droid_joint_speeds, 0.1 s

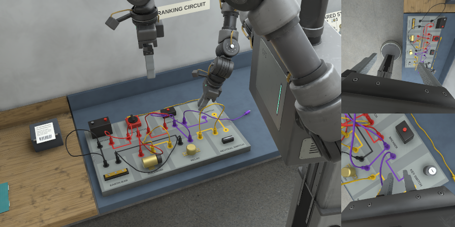R joints -35 90 -40 134 13 -47 87, 241 -461 117, 40 -7 -91, -12 -99 2, 28. L joints 153 -16 -129 81 -31 67 -157, 451 -79 589, 0 0 -100, 0 -100 0, 110. Torso joints 933. Base. Camera 470 828 1135, -6 -78 -63, -99 12 -5

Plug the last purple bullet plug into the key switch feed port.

[0.23, 0.10, 0.41, 0.02, -1.55, 0.22, 1.19, 0.75, -0.01, -0.01, -0.02, -0.02, 0.00, 0.01, -0.01, 0.00, 0.000, 0.000, 0.000, 0.00]
